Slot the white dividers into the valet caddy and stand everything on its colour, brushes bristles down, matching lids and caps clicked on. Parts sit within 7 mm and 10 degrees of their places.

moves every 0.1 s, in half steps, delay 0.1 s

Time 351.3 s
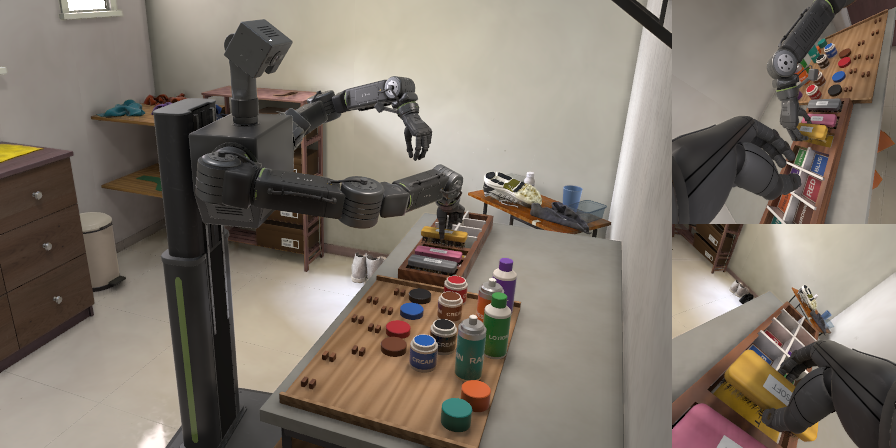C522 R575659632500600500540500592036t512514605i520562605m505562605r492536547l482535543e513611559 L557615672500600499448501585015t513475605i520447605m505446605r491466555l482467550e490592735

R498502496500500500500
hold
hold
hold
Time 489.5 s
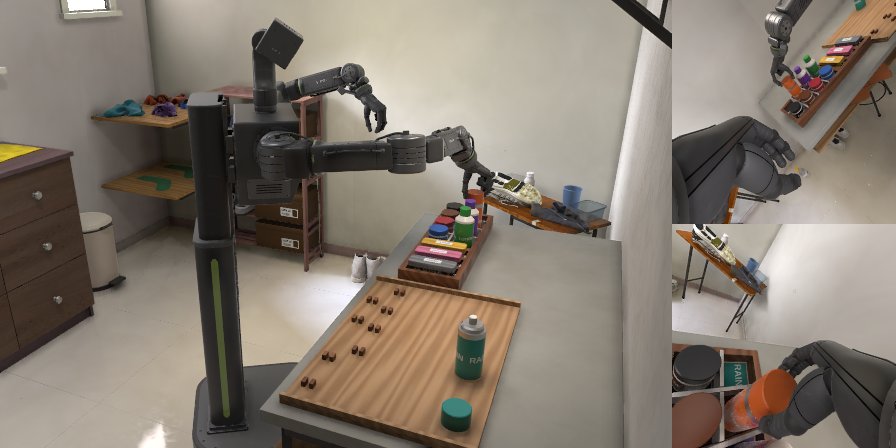C522 R605646676500600501591500541051t512506605i521570605m505570605r492536547l481535543e543595602 L533615755500600499419501558015t513475605i520447605m505446605r491466555l482467550e446593787

Rt500496500r500498505l500499503
R496494497t500499500i499502500r500499503l501498505
R496480497r500498503
R498462496t500499500i500502500m500502500r500499503l500500502
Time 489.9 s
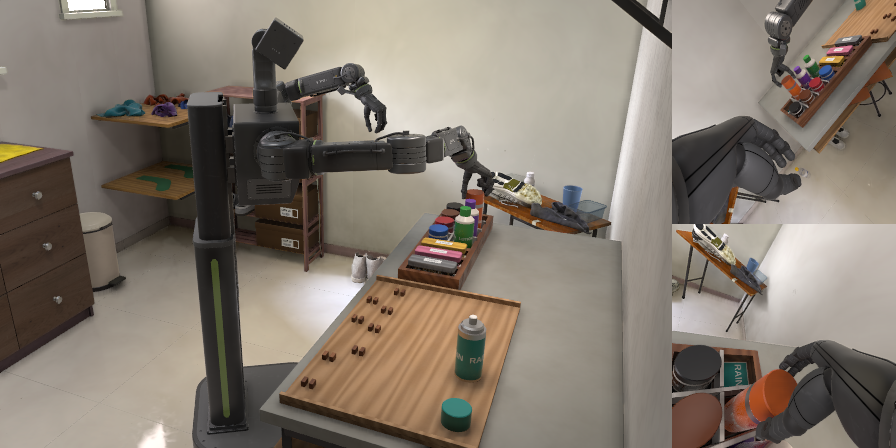C522 R605646676500600501591500541063t512501605i520576605m505577605r492535552l482534546e543595602 L533615755500600499419501558015t513475605i520447605m505446605r491466555l482467550e446593787

R497436488l500500501
R493418477i500501500l500500501
R485414445500502500500r500500501
R477422414500508500500e483460422
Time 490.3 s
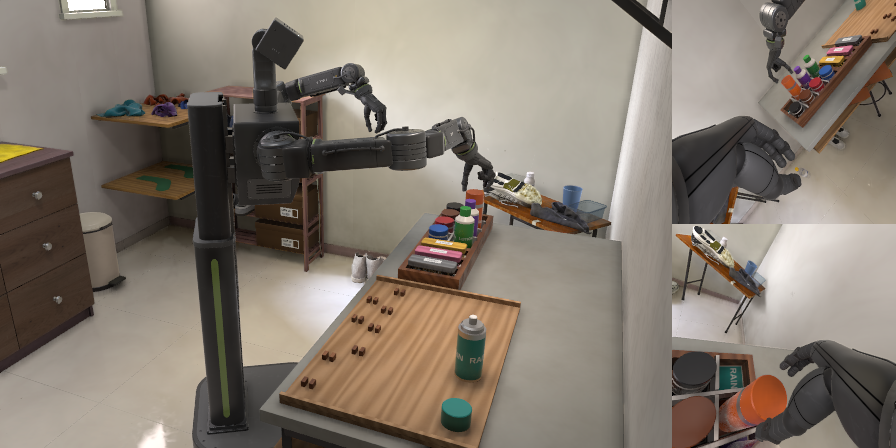C522 R604636675500600501591500541065t512500605i520578605m505578605r492534554l482533549e542590599 L533615755500600499419501558015t513475605i520447605m505446605r491466555l482467550e446593787

R470448381500518500500e473464396
R466472363500528500500
R463494356501532502500
R462504354501532502500
